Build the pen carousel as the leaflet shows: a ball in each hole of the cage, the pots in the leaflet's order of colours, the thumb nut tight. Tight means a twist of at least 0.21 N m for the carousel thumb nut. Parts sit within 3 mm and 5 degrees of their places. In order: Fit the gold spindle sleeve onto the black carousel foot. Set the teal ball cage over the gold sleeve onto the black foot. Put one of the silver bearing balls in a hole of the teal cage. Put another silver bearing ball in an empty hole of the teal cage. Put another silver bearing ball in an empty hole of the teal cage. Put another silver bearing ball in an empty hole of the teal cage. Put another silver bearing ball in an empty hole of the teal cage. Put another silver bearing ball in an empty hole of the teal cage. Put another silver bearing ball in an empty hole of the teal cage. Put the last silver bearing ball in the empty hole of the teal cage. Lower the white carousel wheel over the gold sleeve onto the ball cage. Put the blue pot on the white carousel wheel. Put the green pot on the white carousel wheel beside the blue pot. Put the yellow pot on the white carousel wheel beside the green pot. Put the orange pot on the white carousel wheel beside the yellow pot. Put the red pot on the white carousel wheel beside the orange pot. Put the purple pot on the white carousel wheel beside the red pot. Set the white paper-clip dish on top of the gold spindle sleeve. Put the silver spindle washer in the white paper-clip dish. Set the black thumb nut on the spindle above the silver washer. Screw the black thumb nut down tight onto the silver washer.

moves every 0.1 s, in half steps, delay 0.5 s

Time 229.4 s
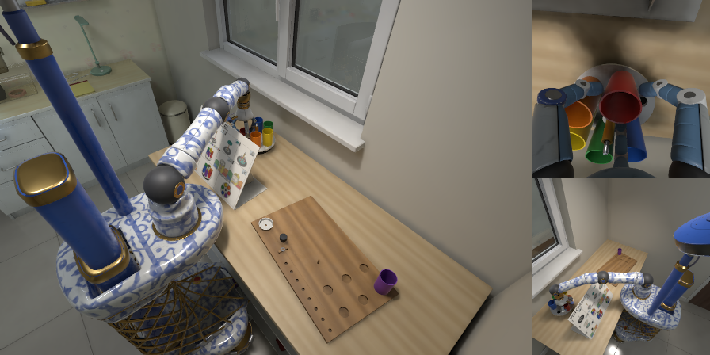C545 R474711541501600496474504596056t500464640i531518639m469518639e455631466

R544460423500520496500
R560480410498520496500t500499501
R567492411498518496500
R575500414499516498500
R576502418499516498500
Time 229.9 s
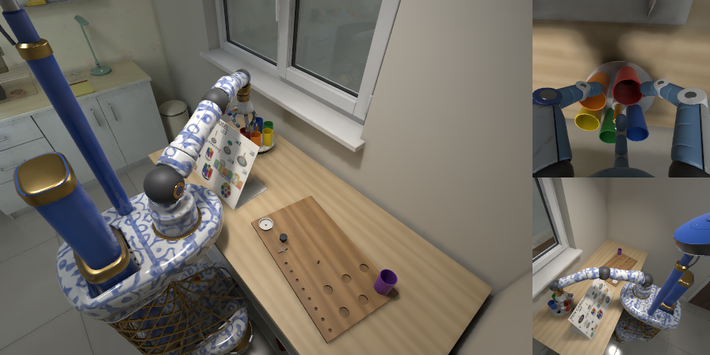C545 R477697535502600496479504598062t500461641i534520641m466520641e458615460

R576506418499516498500
R576508418499514498500
R575508416501512497500
R574506417500514496500
R573506415498514496500
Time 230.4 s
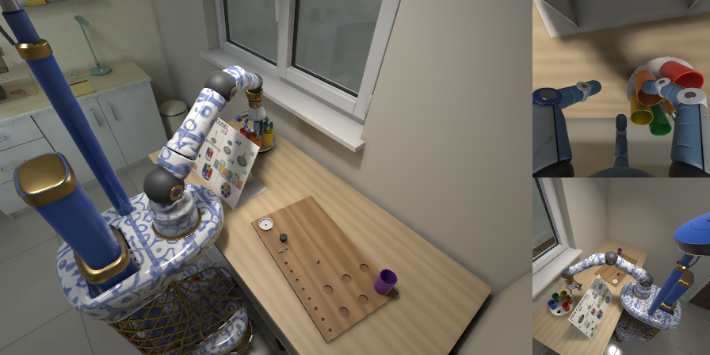C545 R495695512504600496496504600064t500460642i535520642m465520642e467598445

R570508414499512498500
R570508410501512497500
R567506411501512497500
R564506410499514498500
R563506408498514496500
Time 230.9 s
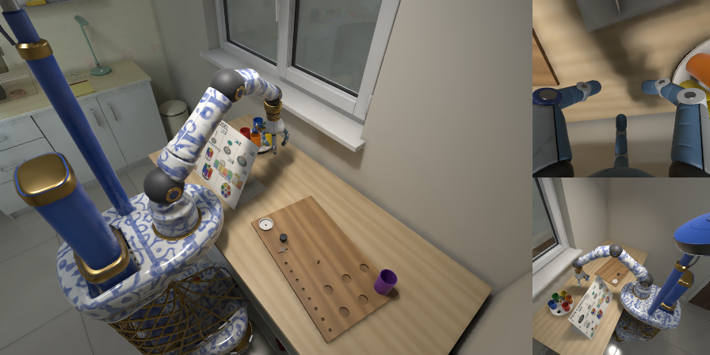C545 R514697490507600496509503600064t500460642i535520642m465520642e473592433

R562506405500512496500e525494451
R558506406501512497500
R557508404501512497500
R557506404501512497500
R557506402501512497500
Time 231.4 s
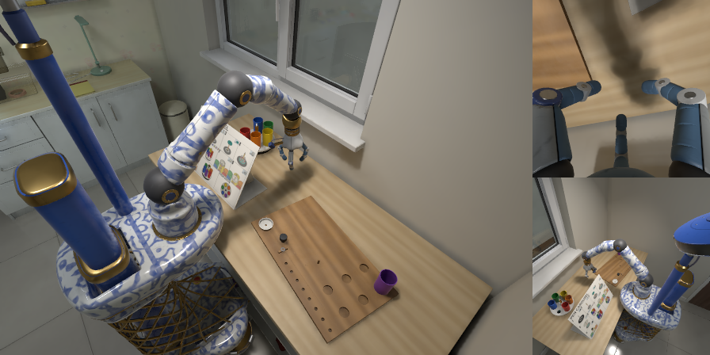C545 R532699466508600496521502598064t500460642i535520642m465520642e480589422

R556506401501512497500
R555506403501512497500
R553504404501512497500
R554506401500514496500
R554506401500514496500
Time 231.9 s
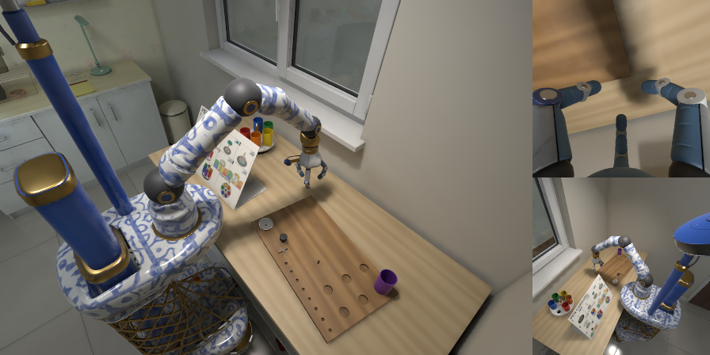C545 R547701441510599496531500595064t500460642i535520642m465520642e486589409

R552506402501512497500
R553506399501512497500
R551506400501512497500
R551506400500512496500
R551506400502512495500
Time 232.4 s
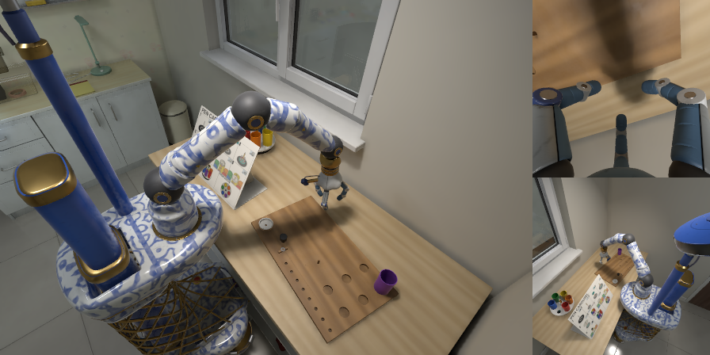C545 R562702415512599496542498591064t500460642i535520642m465520642e491592397

R551506400503512497500
R551506400501514497500
R551506400500514496500
R550506403502514495500
R549506401502514495500
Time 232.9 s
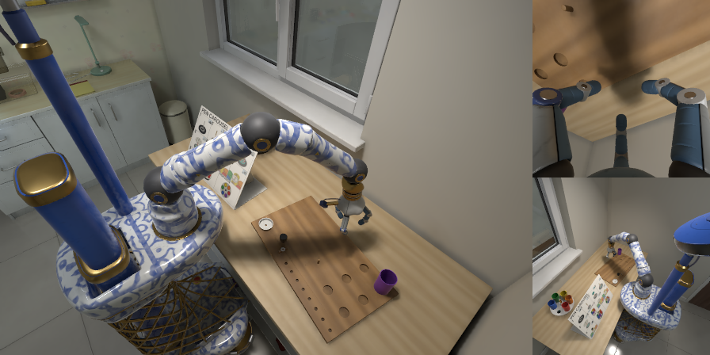C545 R576704389514599496552496585064t500460642i535520642m465520642e497600384

R548510404502514495500
R544514414500512496500
R530520437501510497500
R518520464
R508514484
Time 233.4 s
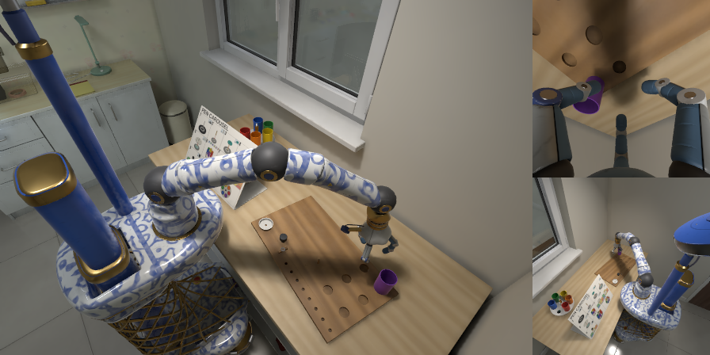C545 R589706362515599496562493578064t500460642i535520642m465520642e503615372

R504506494
hold
hold
hold
hold
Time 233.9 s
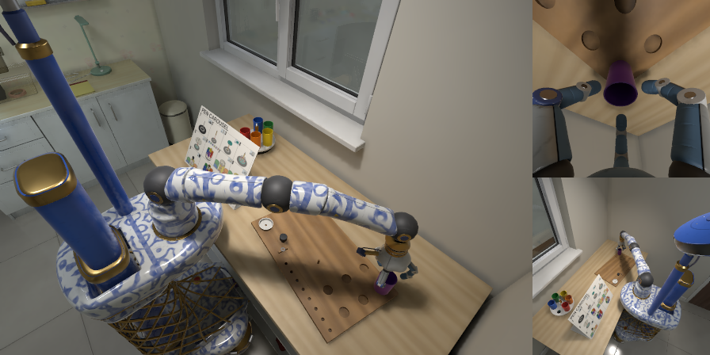C545 R596710348516599497567491574064t500460642i535520642m465520642e507634367

R501498502
R503498501
hold
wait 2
R500516500
R500530500
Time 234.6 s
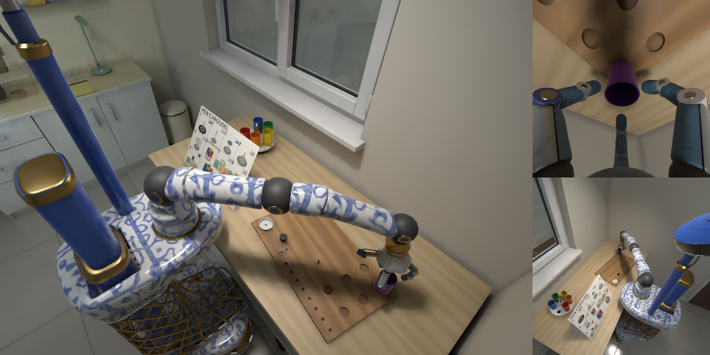C545 R597710348517598496567491574064t500460642i535520642m465520642e507634367

R500536500
R500530500t500502498i497498497m503498497
R500520500t500506493i495497494m505497494
R500510500
Ri496498494m504498494
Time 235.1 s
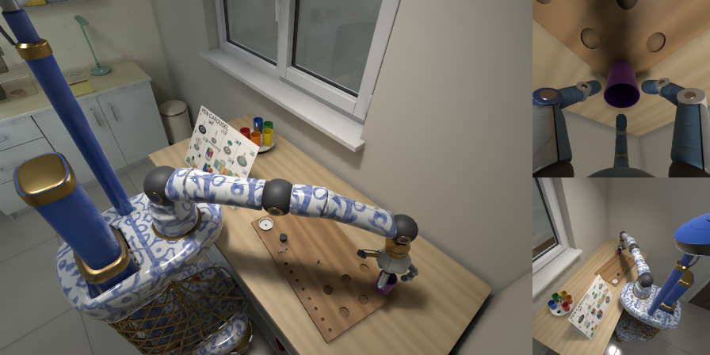C545 R597713348517599496567491574064t500460642i535520642m465520642e508636367

Ri496498496m504498496
Ri496498497m504498497
Rt500501499i501500501m499500501
Rt500503498m499501501
Rt500502500i498499499m502499499
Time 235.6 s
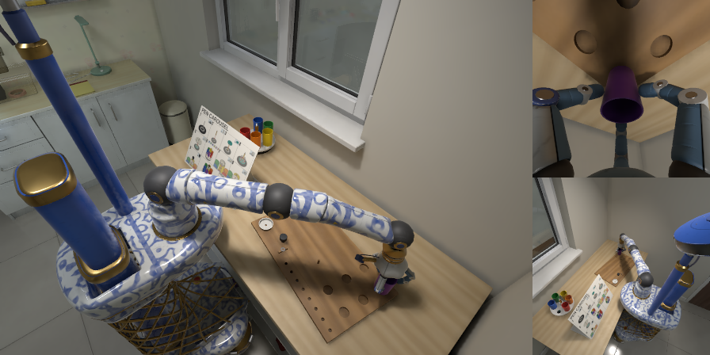C545 R597718348517598496567491574052t500466635i529517636m471517636e508639367

Rt500502502i493497497m507497497
Rt500504501i489494494m509495495
R500496500t500505499m509495496
R501488502t500506498
R501478502i491496496
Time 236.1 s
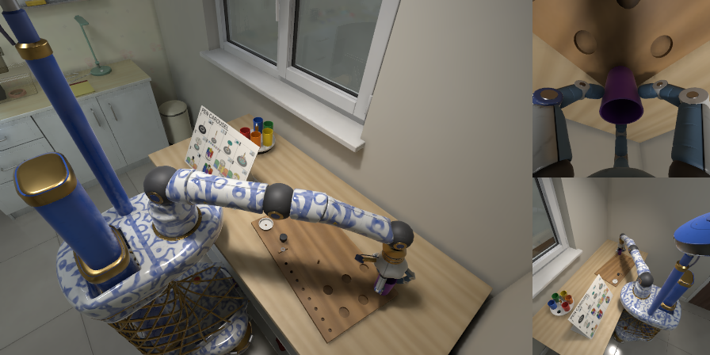C545 R597718348517598496567491574050t500467634i529517635m471517634e508639367

R498466501m508497497
R499458498
R500462500
R500472500
R498486501
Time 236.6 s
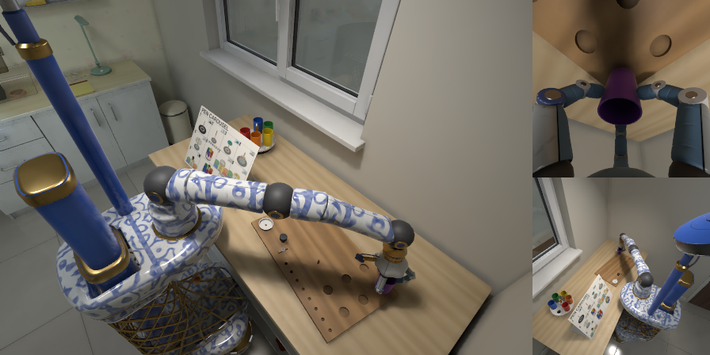C545 R597716348517598496567491574047t500467636i527515633m473515633e508638367

hold
hold
hold
B500505500
B500515500
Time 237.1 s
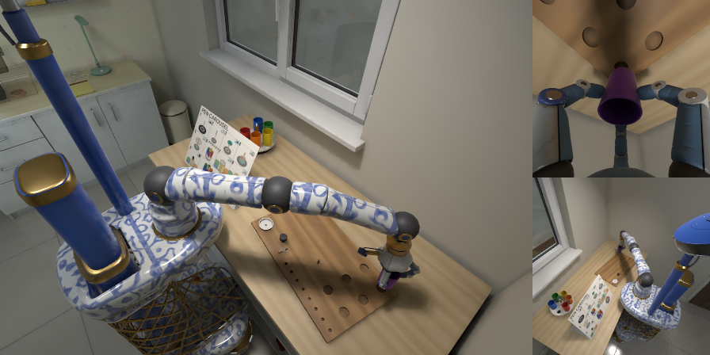C545 R596708348517598496567491574047t500467636i527515633m473515633e507633367

B500527500
B500537500
B501545500
Rt500506497i492496497m507497498 B501552500
B500556500
B500559500
